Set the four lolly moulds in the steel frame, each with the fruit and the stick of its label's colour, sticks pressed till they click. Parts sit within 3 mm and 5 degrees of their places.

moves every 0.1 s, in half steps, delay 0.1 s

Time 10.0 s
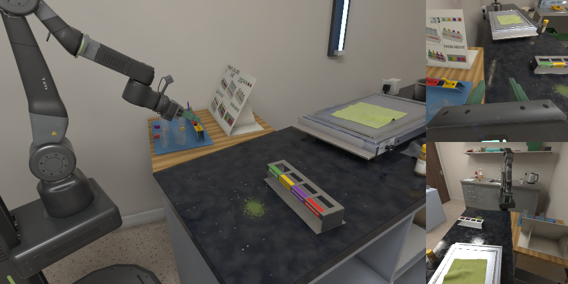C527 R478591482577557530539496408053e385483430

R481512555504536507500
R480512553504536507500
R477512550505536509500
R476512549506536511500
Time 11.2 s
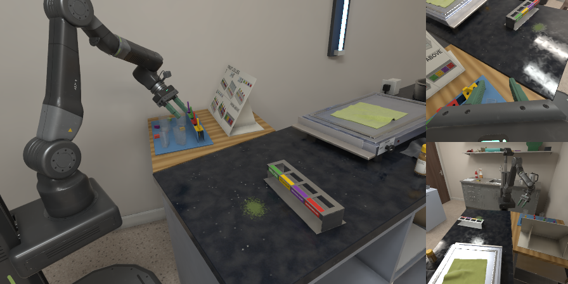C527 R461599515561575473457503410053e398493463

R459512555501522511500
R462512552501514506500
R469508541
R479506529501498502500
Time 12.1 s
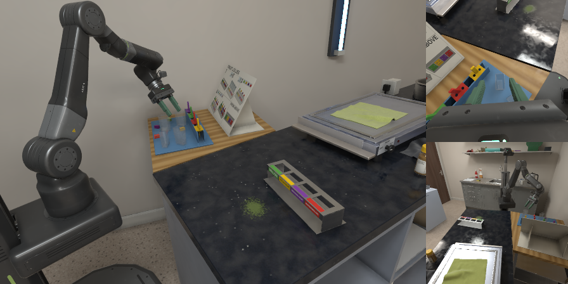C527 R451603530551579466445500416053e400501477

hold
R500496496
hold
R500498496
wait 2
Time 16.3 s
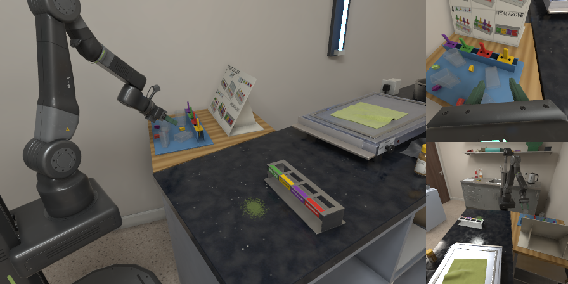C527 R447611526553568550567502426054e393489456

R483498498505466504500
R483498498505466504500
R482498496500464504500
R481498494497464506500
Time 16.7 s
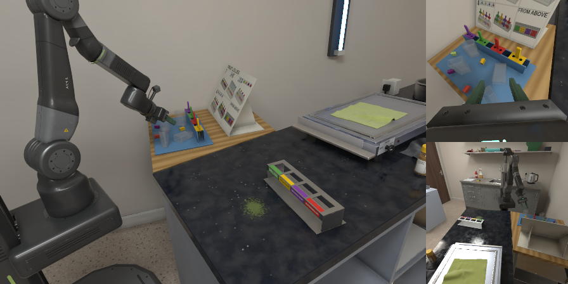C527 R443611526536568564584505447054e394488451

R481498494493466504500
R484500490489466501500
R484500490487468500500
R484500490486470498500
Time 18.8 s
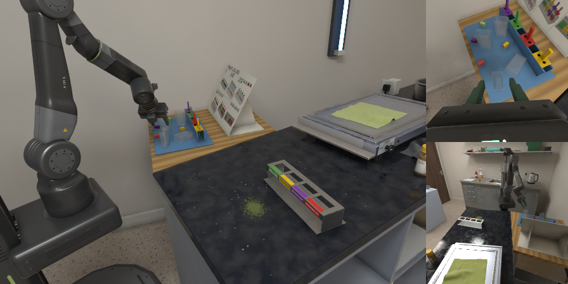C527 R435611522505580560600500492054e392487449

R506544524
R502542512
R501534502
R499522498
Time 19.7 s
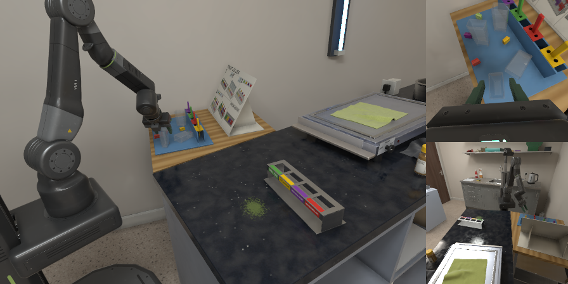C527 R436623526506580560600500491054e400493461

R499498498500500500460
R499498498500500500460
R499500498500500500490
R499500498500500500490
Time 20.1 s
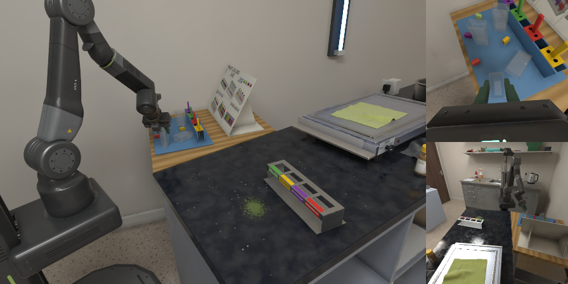C527 R436623526506580559600500491031e400493461

R499500498500500500490
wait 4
R500476500
R503454496502502499500
R516448487505506497500
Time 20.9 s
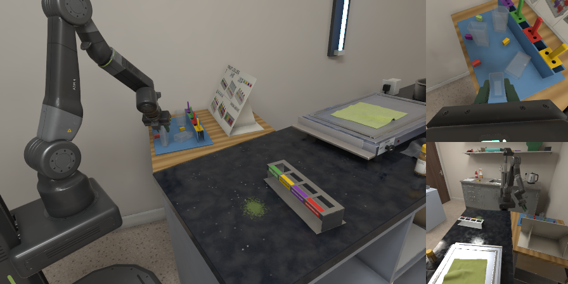C527 R436620526506580560600500491031e399492459

R534456475507514496500
R554468465510524497500
R565478460512532496500
R563484460512534494500
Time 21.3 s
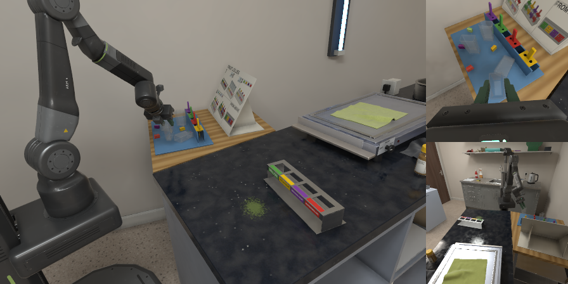C527 R445611520516576563597499477031e395488451

R556486464512534494500
R550488467511534492500
R549490468509534491500
R546490467503536489500
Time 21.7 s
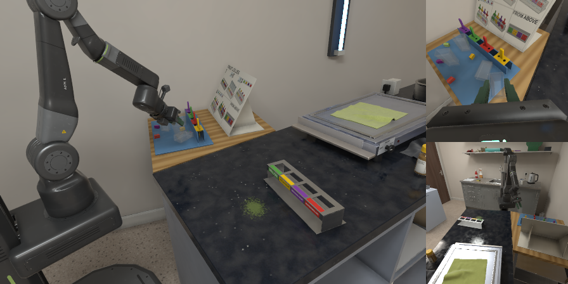C527 R457609513537569563588496452031e397488446

R546490467499536489500
R545490465497534490500
R547488464495534491500
R549488463495536491500
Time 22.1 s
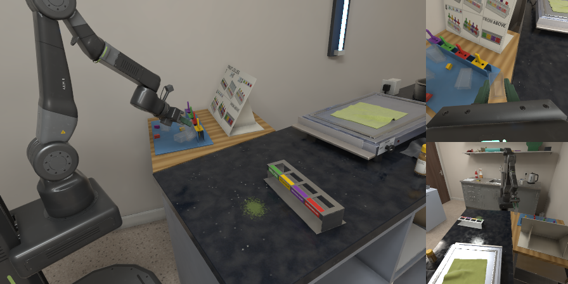C527 R468607505557566550572490431031e397487444

R548490462495536494500
R547490460495536494500
R549490459495536494500
R548490462495538496500
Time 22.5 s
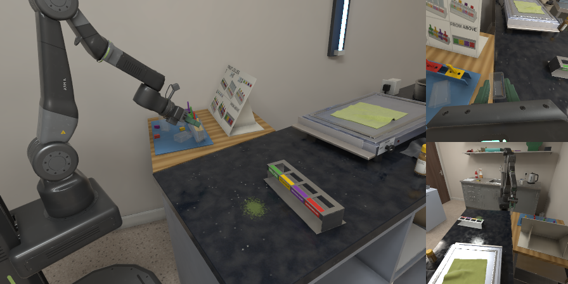C527 R479605497571564529550484415031e399488444

R549488461498538496500
R549488459499536498500
R548488457499536498500
R548488457499536498500
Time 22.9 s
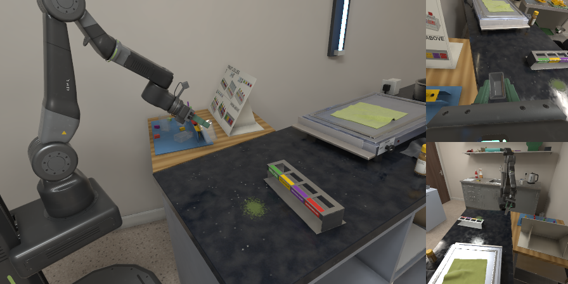C527 R490603488577563507523482404031e403489446

R548490457499538498500
R548490457502538499500
R546488458504536498500
R546488458502536499500
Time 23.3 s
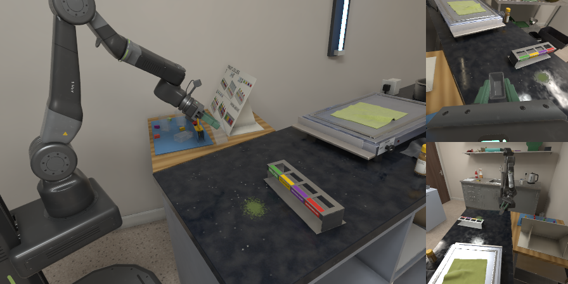C527 R501601479576563485495482402031e408491447

R544488459502536499500
R544490459504536498500
R544490459504536498500
R544490459504538498500
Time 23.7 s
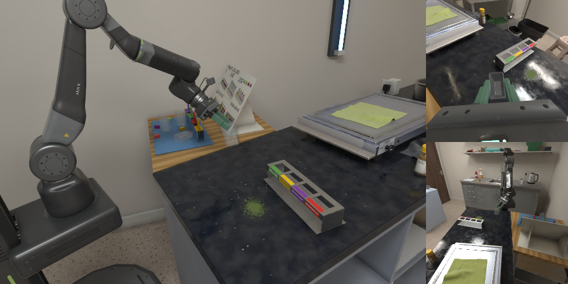C527 R511599470570563466468485406031e415494449

R544488459505538497500
R542488460506536499500
R542490460507534501500
R542490460507534501500
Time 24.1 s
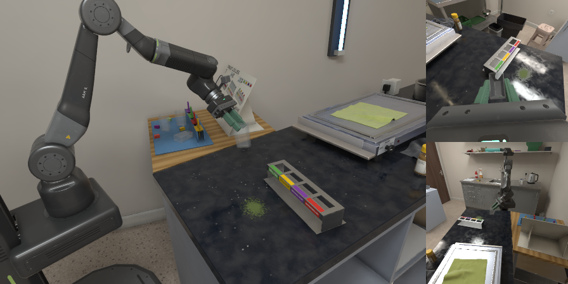C527 R521596461558565451443489418031e424499449

R542490460507536501500
R543490462509536500500
R543490462512534501500
R543490462513532502500
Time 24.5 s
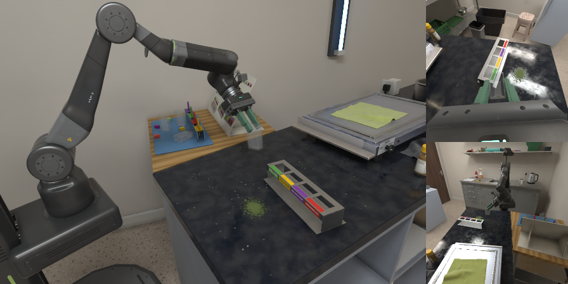C527 R531595452542569441423493436031e434505448

R545490461515532503500
R551492460517532502500
R557494457516530501500
R555502458513524500500
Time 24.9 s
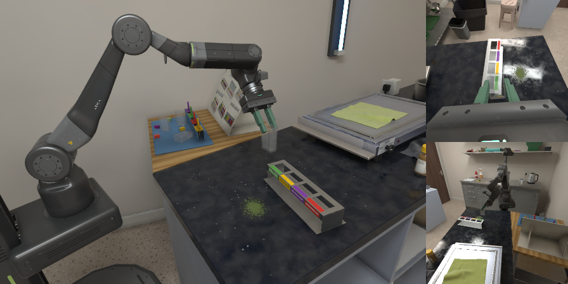C527 R542593443526577442410497457031e445512444

R549510463508516498500
R530518475504508498500
R511520490501502502500
R501512497
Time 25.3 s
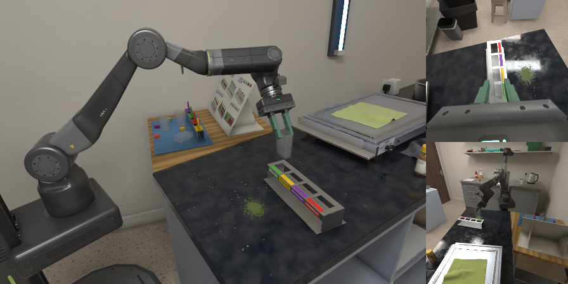C527 R551596437519580444406499467031e455521439

R498502501500500500500
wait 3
R497498499
hold
R496496500
hold
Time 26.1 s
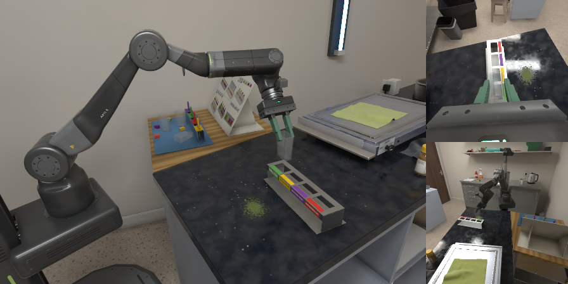C527 R552598436519580444406499467031e456523439

hold
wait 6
R497520506
R497540511
R498540513
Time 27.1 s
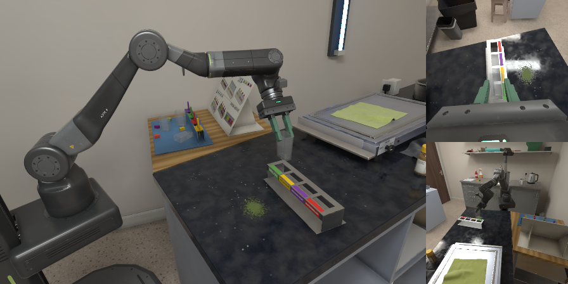C527 R551599437519580444406499467031e456523440

R497526508
R497512504
R496506502
R496510500
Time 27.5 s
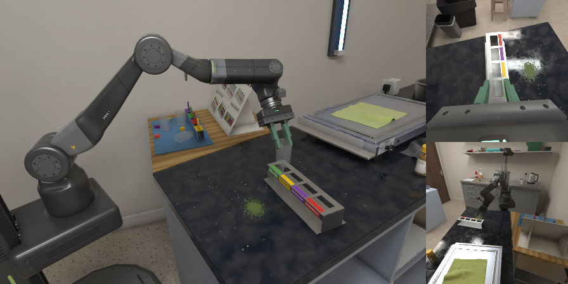C527 R552606439519580444406499466031e458526441

R497516499
R497522499
R497528499
R498538501
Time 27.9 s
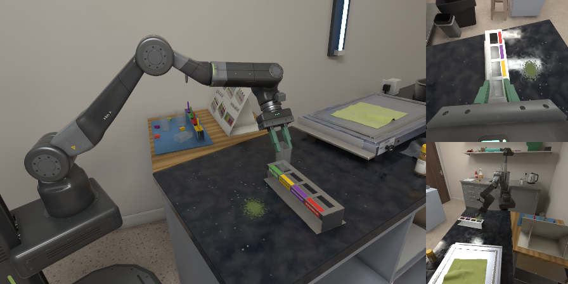C527 R551610439519580444406499467031e459527441

R498548501
R498546501
R496536500499500498515
R496522500
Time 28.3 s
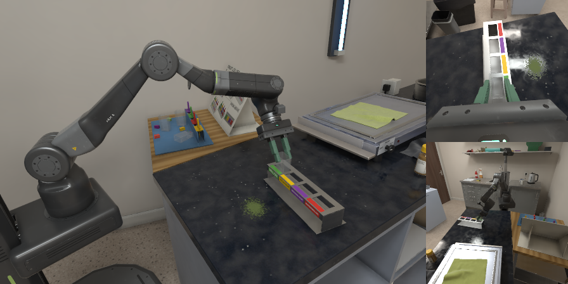C527 R552620439519580443406499467031e461531442

R498512501
hold
hold
R496498500
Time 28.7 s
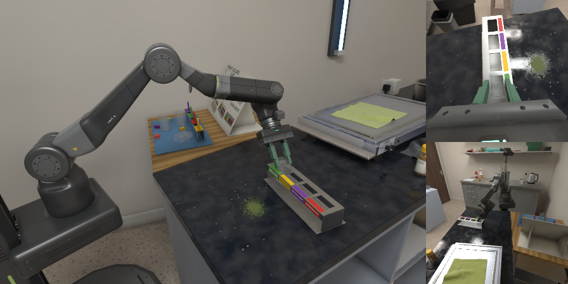C527 R552623439519580443406499467045e462532442

hold
hold
hold
R497472499
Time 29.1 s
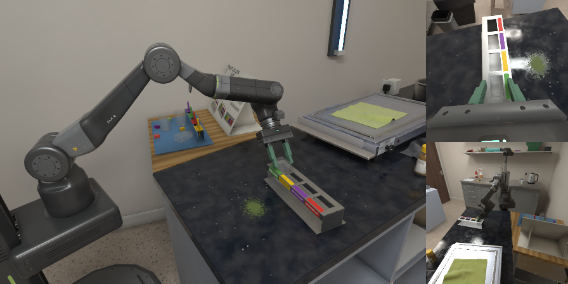C527 R551624439519580443406499467046e462532442

R496448502500498500528
R487446509500496500500
R475462517497492504500
R463478528493482508500
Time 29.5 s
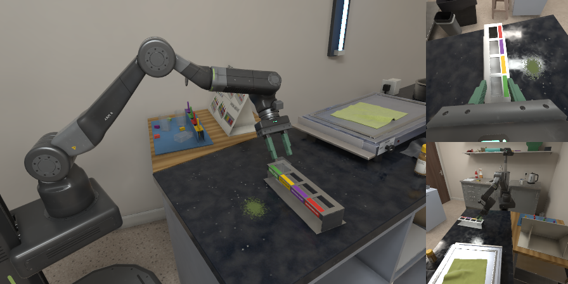C527 R550615440520580443407499464047e459528442

R454490537489474510500
R455496535486470512500
R461500529485468515500
R470502525487468514500
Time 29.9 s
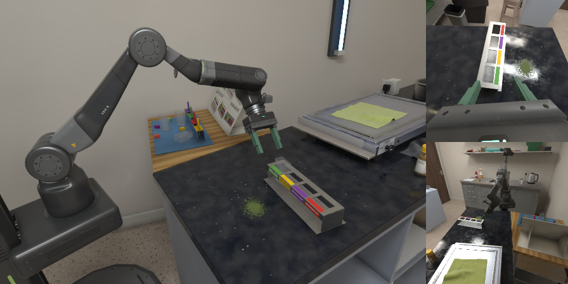C527 R541613447525577441416487447074e453521446

R474500523486468512500
R473498521485468510500
R473500521485470510500
R474500520486470512500
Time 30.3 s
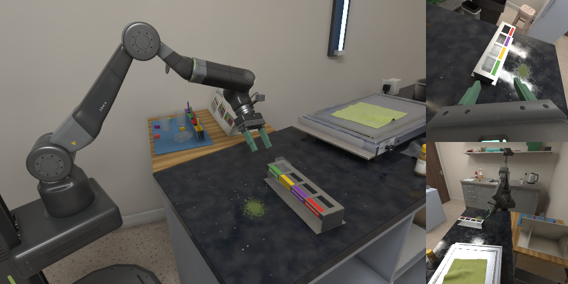C527 R535614452533573440433473430074e448517450

R475500522484468513500
R476500519483468511500
R475500522483470511500
R475498522486470512500
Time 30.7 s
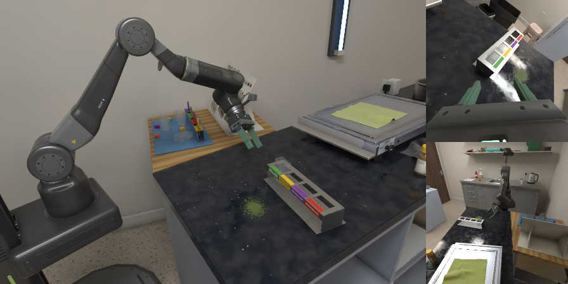C527 R530614457541569440455459421074e444514453

R475500522486468512500
R476500519483468511500
R474500520483470511500
R475500522483470511500
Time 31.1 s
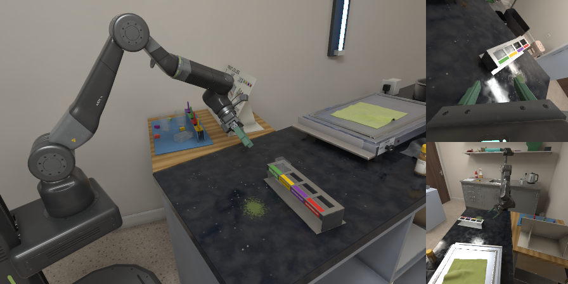C527 R525614462550566443479446419074e440512456

R477500521483468511500
R477500521482468509500
R474500520482470509500
R475500522483470511500
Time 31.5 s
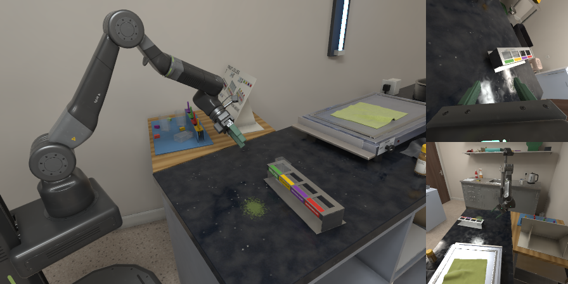C527 R520615467558562447502434425074e435509458

R475500522483470511500
R475500522482470509500
R475500522484470508500
R477502521484468508500
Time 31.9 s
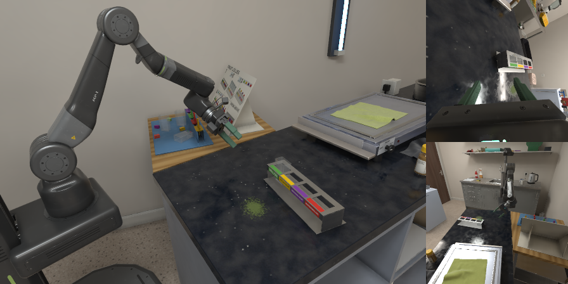C527 R515615472565560453524426437074e431507460

R476502519481468507500
R475500522481470507500
R474500525482470509500
R475502522481470507500
